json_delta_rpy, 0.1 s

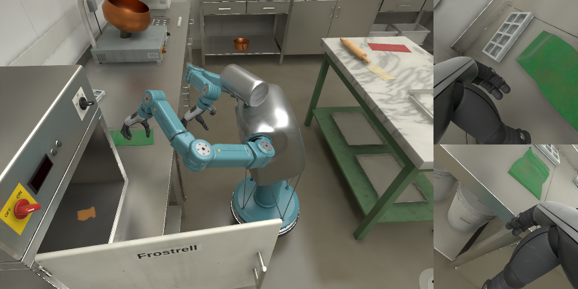R 440 23 923, -10 0 -99, 99 0 -10, 96, tips 15 -12 123, 21 106 124, 4 106 125. L 678 141 1001, 0 0 -100, -100 0 0, 63, tips 15 -8 124, 21 -85 125, 4 -86 125. Camera 366 986 1749, -2 -72 -70, -100 4 -1

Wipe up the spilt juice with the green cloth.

{"left": {"position": {"x": 12.7, "y": -16.7, "z": -4.7}}}
